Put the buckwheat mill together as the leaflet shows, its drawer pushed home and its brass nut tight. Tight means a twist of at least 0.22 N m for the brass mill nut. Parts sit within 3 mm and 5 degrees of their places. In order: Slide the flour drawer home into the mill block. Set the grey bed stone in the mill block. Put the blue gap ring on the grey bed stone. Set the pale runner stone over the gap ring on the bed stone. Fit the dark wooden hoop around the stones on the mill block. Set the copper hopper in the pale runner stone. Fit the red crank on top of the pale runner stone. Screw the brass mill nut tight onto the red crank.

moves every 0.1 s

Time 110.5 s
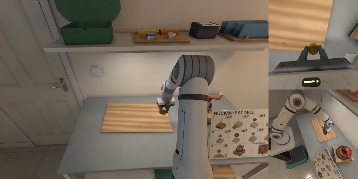C538 R555668400500600500598500521036e546547332

R544480514500480500500
R544480514500480500500
R544480514500480499500
R545480513500480499500
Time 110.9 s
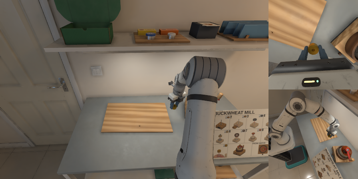C538 R574660406500600500587500549036e555548332

R545479513500480500500
R545479513500480500500
R544480514500480500500
R544480514500480500500
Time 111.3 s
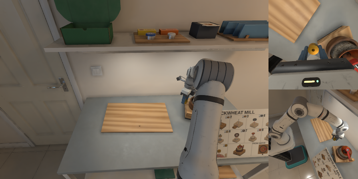C538 R592651412500600499569501572036e563553333

R544480513500481500500
R545480513501481500500
R545479514501480499500
R544480514500480499500
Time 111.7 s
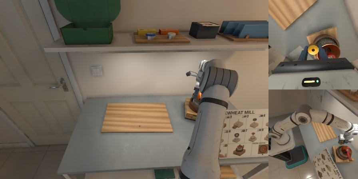C538 R611643418500600500546500589036e573561336

R541481513500481500500
R527488507500488500500
hold
hold
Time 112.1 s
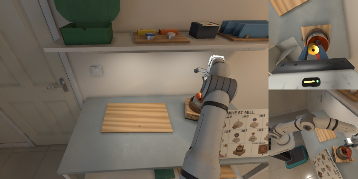C538 R623638421500600499529501596036e579570340

R498499500
hold
hold
R507500503
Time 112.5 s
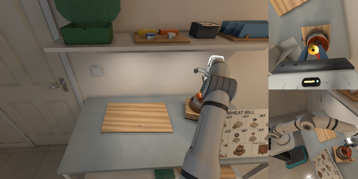C538 R622638421500600500530500596036e579570340

R516501506
R521503508501500500500
R518503507
R511501503
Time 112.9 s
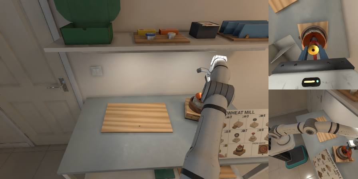C538 R629639424500600500529500596036e583580343

R504500501
R500502500
R499505500
R500508500
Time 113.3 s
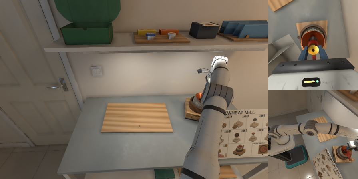C538 R630640425500600500529499596036e584582343

R500510500
R500511499
R500514499
R500515500
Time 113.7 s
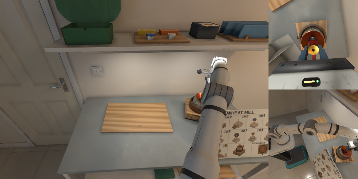C538 R631641425501600502529498596036e584581344

hold
hold
R500509500
R500505500
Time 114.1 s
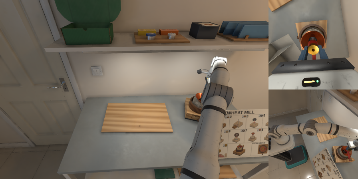C538 R631641425501600501529499596036e584581344

R500504501
R500504502
R499504502
R498504501
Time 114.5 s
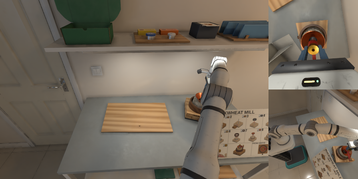C538 R630641425500600500530500596036e584583344

R498504500
R497504499
R498504498
R499504497
